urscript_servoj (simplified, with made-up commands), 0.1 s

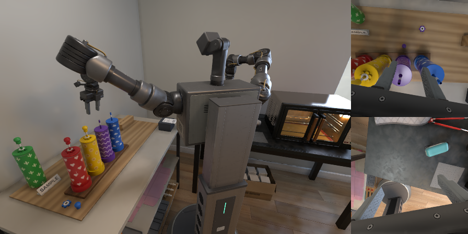R joints 126 38 -130 87 -76 28 133, 564 -387 1114, 0 0 -100, 0 -100 0, 110. L joints 23 130 -25 120 -68 21 -19, 282 625 1178, 14 18 -97, 78 -63 -1, 51. Torso joints 774. Base. Camera -647 370 1532, 88 -21 -43, -24 -97 0
right: servoj([2.1938, 0.6577, -2.2630, 1.5141, -1.3211, 0.4939, 2.3193])
right: rq_move(0)
left: servoj([0.4035, 2.2746, -0.4416, 2.0899, -1.1891, 0.3590, -0.3365])
left: rq_move(138)
set_torso([0.774])
set_base([0.000, 0.000, 0.0000])

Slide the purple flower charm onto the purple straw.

right: servoj([2.1923, 0.6559, -2.2636, 1.5104, -1.3209, 0.4956, 2.3175])
left: servoj([0.3012, 2.1557, -0.4377, 2.0446, -1.1414, 0.2402, -0.3696])
set_base([0.000, 0.000, 0.0002])
